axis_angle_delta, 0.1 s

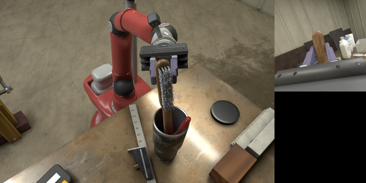R 518 -176 1210, 70 -66 29, -65 -75 -14, 30. Camera 739 -407 1560, -50 37 -78, 61 79 -2

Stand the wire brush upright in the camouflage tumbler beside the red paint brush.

position: 0.4 0.1 -3.6; rotation: -0.10 0.84 0.53 3.8; gripper: 0.0
